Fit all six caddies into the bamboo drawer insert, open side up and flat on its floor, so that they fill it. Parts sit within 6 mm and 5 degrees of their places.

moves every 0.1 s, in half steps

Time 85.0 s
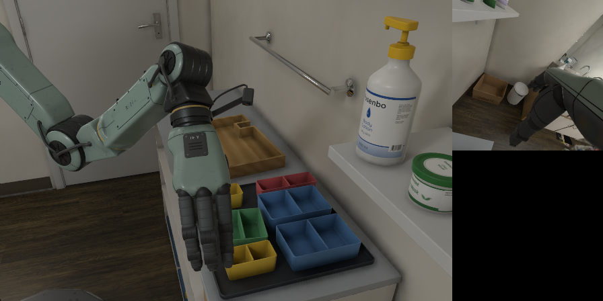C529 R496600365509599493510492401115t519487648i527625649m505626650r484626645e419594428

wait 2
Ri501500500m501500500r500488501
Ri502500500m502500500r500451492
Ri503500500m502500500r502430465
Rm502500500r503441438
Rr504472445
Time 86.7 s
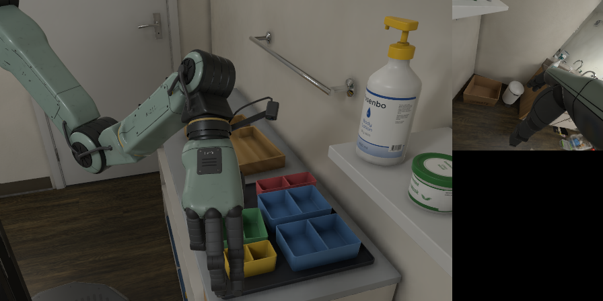C529 R501600353507599492497492400115t519487647i530625649m508626650r487548580e432594425

R492494500
hold
hold
hold
hold
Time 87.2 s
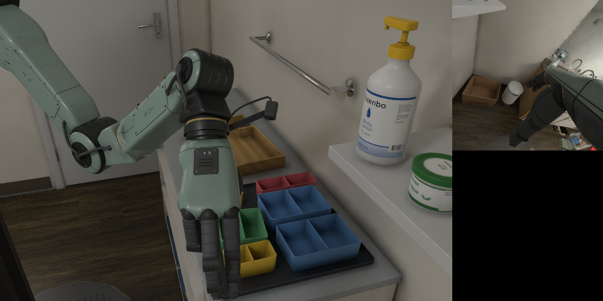C529 R500599352508599492496492400115t519487647i530625649m508626650r487548580e433594425

hold
hold
R498502514497496497500t500503501i500495501m500497500
R501506527495490497500t500506501i500491501m500494500
R503510544491484496500t500509501i500489500m500491500
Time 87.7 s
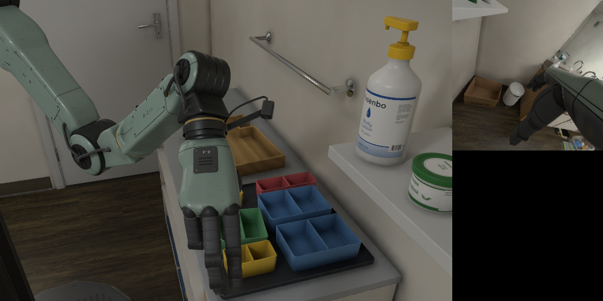C529 R500600355509599490500490400112t520490648i530619650m508623650r487548580e431597427

R502510556489478493500t500510500i500490500m500490500
R499512566489472495500t500510500i500490500m500489500
R502514571489468495500t500510500i500490500m500489500
R504516571490464497500t500511500i500489500m500489500
R503516569492464500500t500511500i500489500m500489500
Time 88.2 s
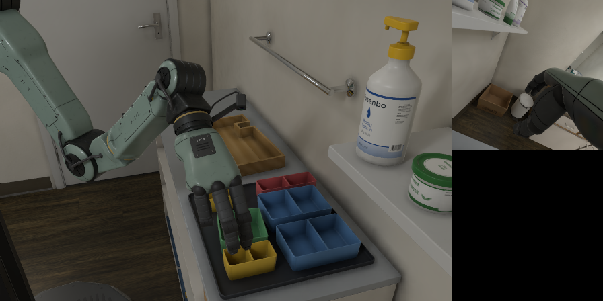C529 R501604373517597483527479406079t520506649i530602650m508606650r487548580e419609439

R502514565494466500500t500511500i500489500m500489500
R502514565493466502500t500510500i500489500m500489500
R502516563493464502500t500510500i500489500m500489500
R505516561495464503500t500509500i500489500m500489500
R505516561495466505500t500509500i500495500m500489500
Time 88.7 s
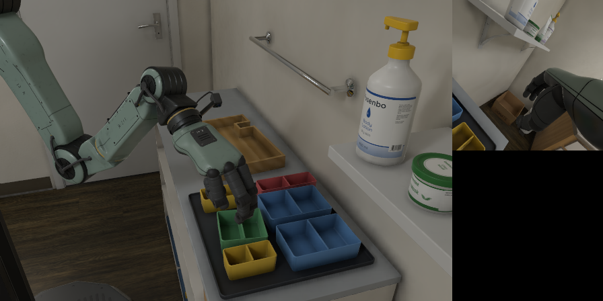C529 R502608391521596483557474422046t520522649i530585650m508588650r487548580e409616447

R503516559495466505500t500510500i500495500m500495500
R503518559495466505500t500509500i500496500m500495500
R503518559493464504500t500504500m500497500
R501520558493464504500t500500499m500499500
R502522556495466505500t500505499i500497499m500497499r500500498
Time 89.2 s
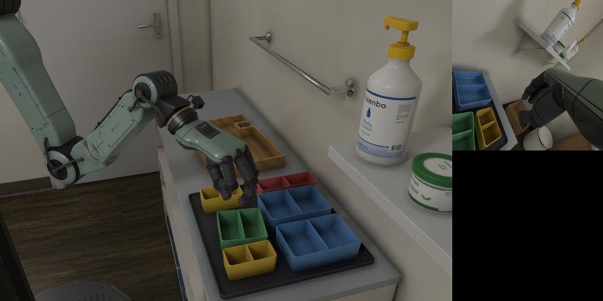C529 R503612406522596482578472445029t520532649i530579650m508580650r487548580e401620453

R504522557494466507500t500501500i501500500m500499500r499500500
R504526557492466506500t500502500i500499500m500498500r499500500
R504530557492466506500t500507498i500497499m500496499r500500498
R504534557492466508500t500499500i500501500m501500500r501500500
R504536555491468510500m500501500
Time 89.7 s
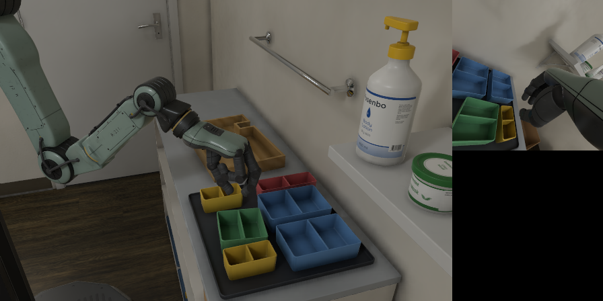C529 R504620423521596481595475479020t520537647i531576649m508577649r486549578e395622456

R502542554489468512500
R504548549486470513500
R504550542486474515500
R503548530486478515500
R503544519488482513500
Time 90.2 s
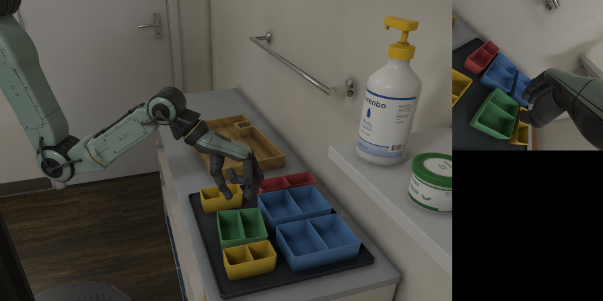C529 R505633435514595473599488507027t520533648i531579650m508579650r487548579e393622459

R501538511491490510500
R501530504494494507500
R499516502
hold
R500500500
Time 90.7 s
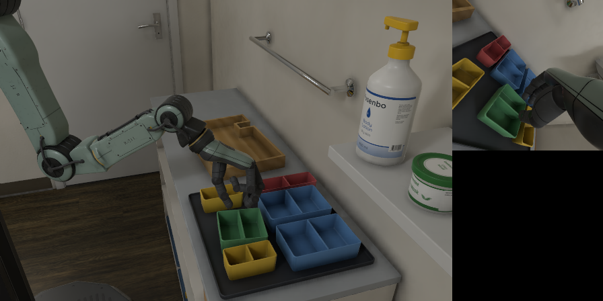C529 R505640437510595469599494514027t520533648i531579650m508579650r487548579e393622460

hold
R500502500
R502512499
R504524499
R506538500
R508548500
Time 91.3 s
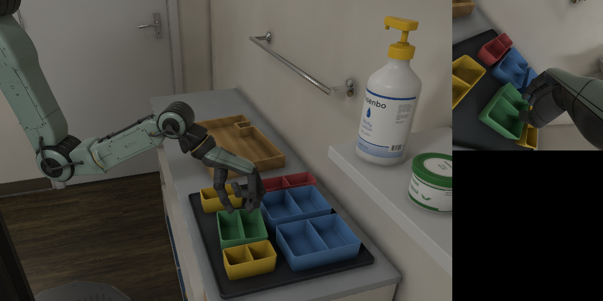C529 R506644436510595469599494513027t520533648i531579650m508579650r487548579e392622460

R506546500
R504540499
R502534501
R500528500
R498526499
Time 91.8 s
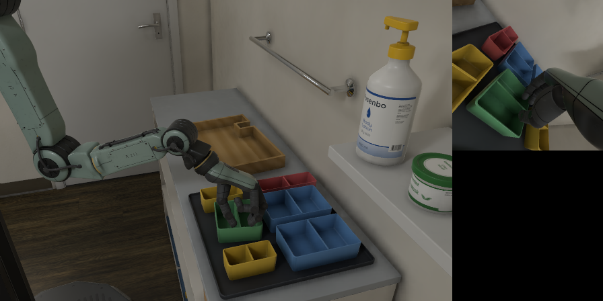C529 R508654436511594469599493513026t520533648i531579650m508577648r487548579e390623460

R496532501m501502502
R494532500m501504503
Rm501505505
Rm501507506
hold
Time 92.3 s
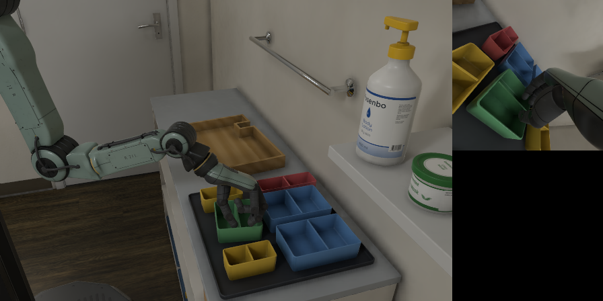C529 R508655437513594468599491514025t520533648i531579650m508575646r487548579e389623460

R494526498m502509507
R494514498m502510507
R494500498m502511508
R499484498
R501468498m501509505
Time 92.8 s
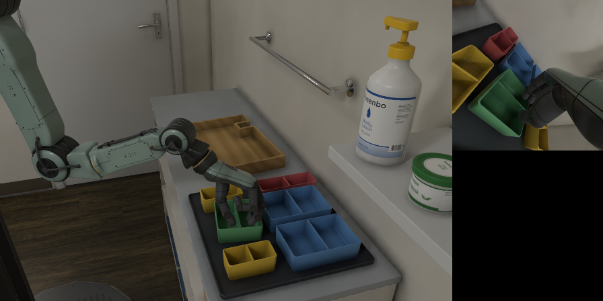C529 R507653437511594469599493514029t520533648i531579650m509583653r487548579e390623460

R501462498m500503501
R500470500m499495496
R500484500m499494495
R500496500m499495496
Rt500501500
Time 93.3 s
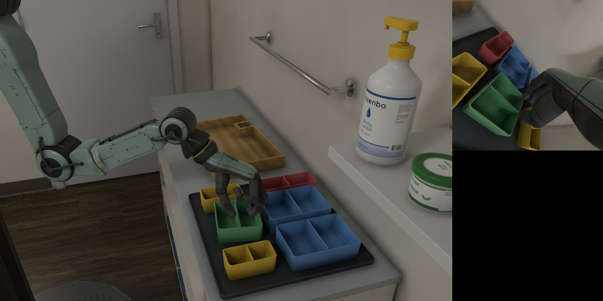C529 R507647436510595469599494513028t520533648i531579650m509580650r487548579e392622460

hold
R499500502
R497500512
R494500523
R491500533499502502500
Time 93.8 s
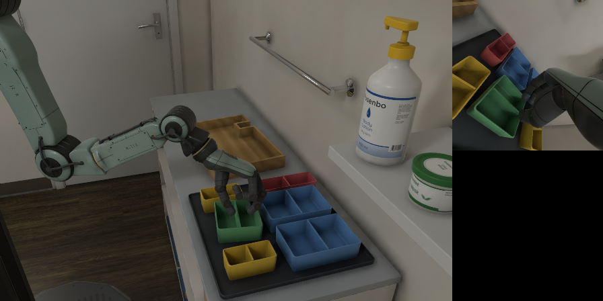C529 R506647440510595469599494513027t520534648i531579650m508579649r487548579e392623460

R492500539
R493502535
R493502525
R497500512
hold
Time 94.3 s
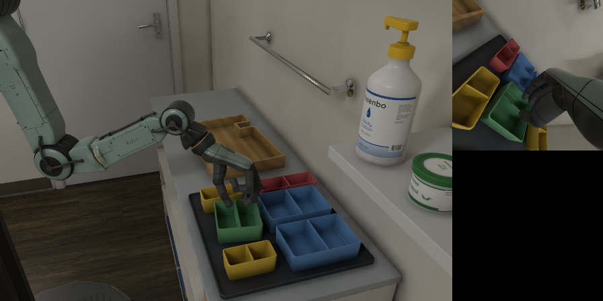C529 R505647447509595469599494512027t520534648i531579650m508579649r487548579e390623462

hold
R499512502
R499524502500502500500
R499532502
R500532500
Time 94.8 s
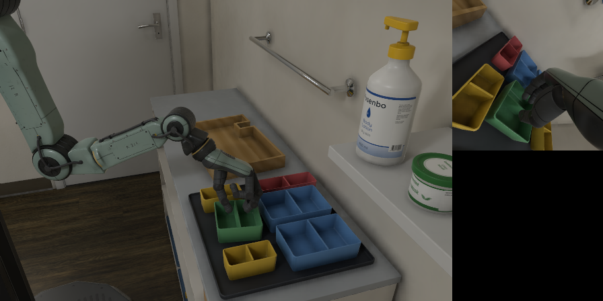C529 R505653447509595469599495512027t520534648i531579650m508579649r487548579e389623462

R500530500
R500528500501500498500
R500524500
R498520499
R500510500
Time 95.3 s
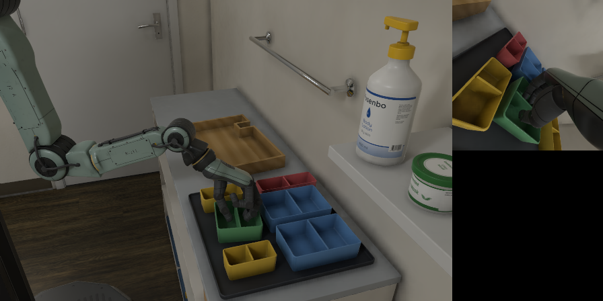C529 R505659447509595469599494512027t520534648i531579650m508579649r487548579e386624463

R500504500
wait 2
Ri500498500m500499500
Rt500504500i500495500m500496500
hold
Ri500495500m500496500
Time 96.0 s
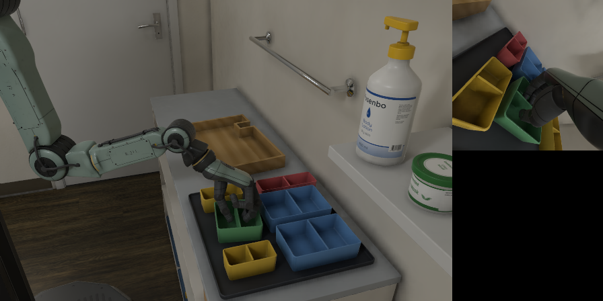C529 R505659447509595469599494512020t520536648i531575650m508576650r487548579e386624463

Rt500503500i500495500m500496500
Rt500503500i500495500m500496500
Rt500503500i500495500m500496500
Rt499503500i500495500m500496500
Rt499503500i500495500m500496500
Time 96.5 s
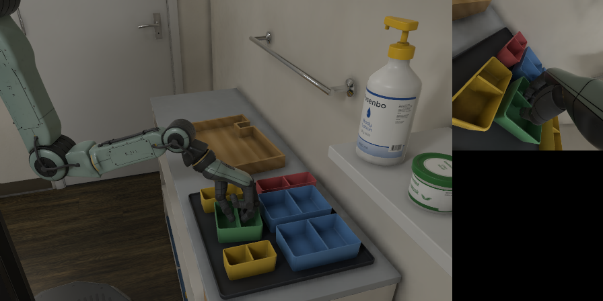C529 R505659447509595469599494512010t520541648i531567650m508570650r487548579e386624463

Rt500504500i500494500m500495500
Rt500504500m500495500
Rt500504500i500499499m500495500
Rt500501500i499497499m500500499
Rt501506498i498495498m500499499r500500499
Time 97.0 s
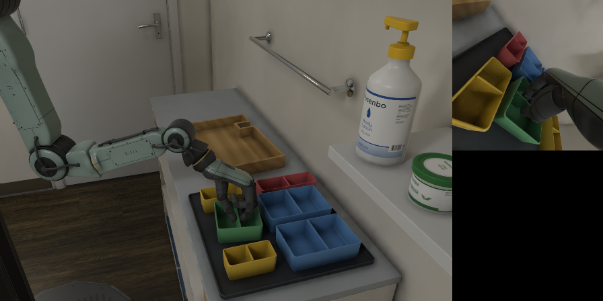C529 R505659447510595469599494512002t519544649i531564650m508565650r487548579e386624463

Rt501510497i498492498m499497498r500500496
Rt501511496i498492497m499495498
R500498500t501512496i498491497m499495498r500500496
R500484500m500495498r500500497
R500464500r500500497
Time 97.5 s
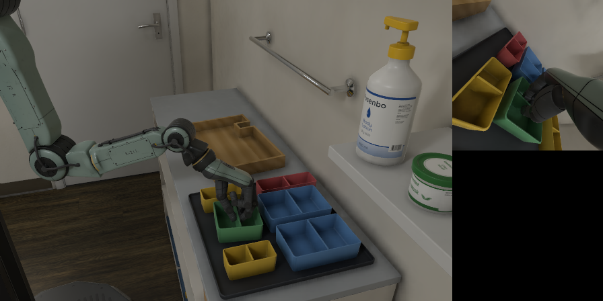C529 R505658447509595469599494512000t519545648i531562650m508565649r487549574e386624463

R500446500r500500497
R501436504r500501497
R505428522500498500500
R511428546500496500500r500501497
R516448572499494502500
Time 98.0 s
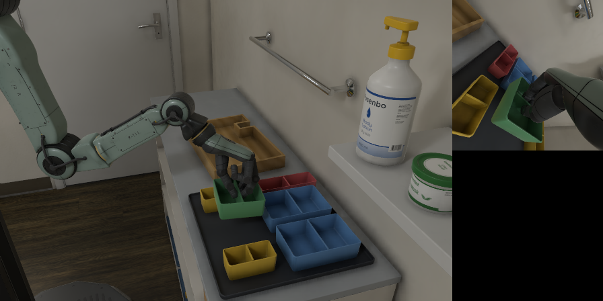C529 R506641452511595469599493513000t519545648i531562650m508565649r487550570e392623463

R522468592499492502500
R521484601500492500500r499502499
R520490604500492500500
R521494603500490500500
R521498603502490501500
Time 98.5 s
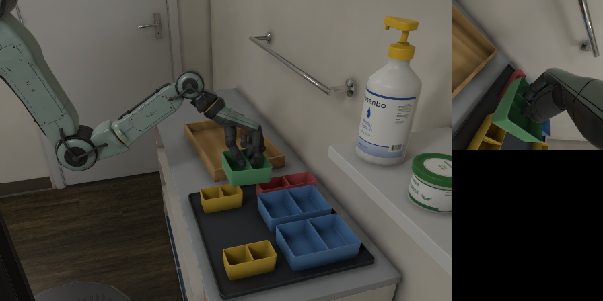C529 R512636479512594469598494521000t519545648i531562650m508565649r486552568e401620470

R523498603502490501500
R523498603502490501500
R521500603502490499500
R521500603502492499500
R521502603500492500500
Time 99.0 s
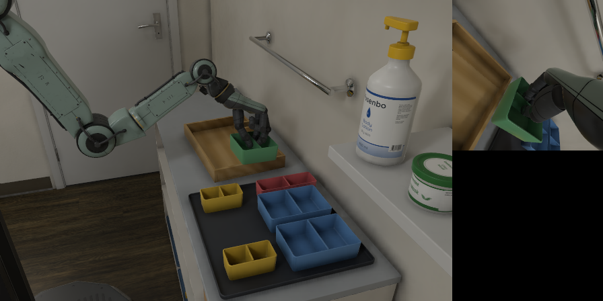C529 R518636508514595471596494529000t519545648i531562650m508565649r486552568e410616480

R521506601500492500500
R521512594502492499500
R518516583502492499500
R511520561
R507520537502496499500
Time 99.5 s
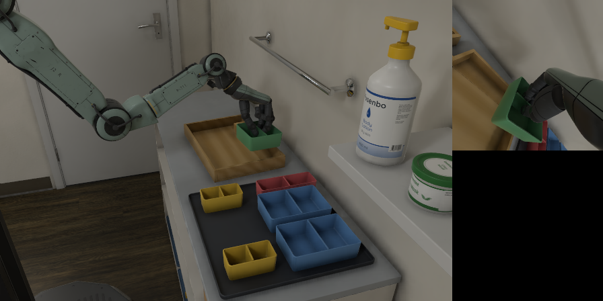C529 R524640532516595472594495535000t519545648i531562650m508565649r486552568e417610491

R504516516
R501510504
hold
hold
R501500498
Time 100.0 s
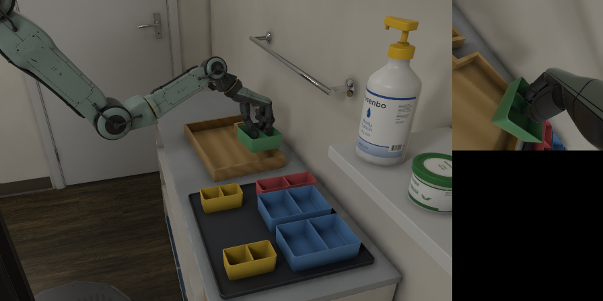C529 R524642535517595473593494536000t519545648i531562650m508565649r486552568e417610492

hold
hold
Ri499494498
R498500499501504498500
R494504500502510494500
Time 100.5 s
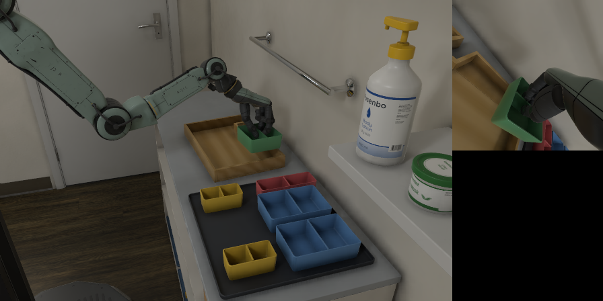C529 R524643534517595473594493534000t519545648i531562650m508565649r486552568e416610492

R494508500502510492500
R496508501502506494500
R498510501
R500514500
R500520500
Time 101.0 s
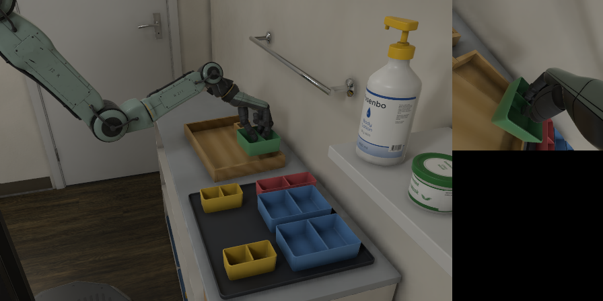C529 R523646535519594473595489530000t519545648i531562650m508565649r486552568e414611491

R498526499
R500532500
R502538499
R505538497
R505534495
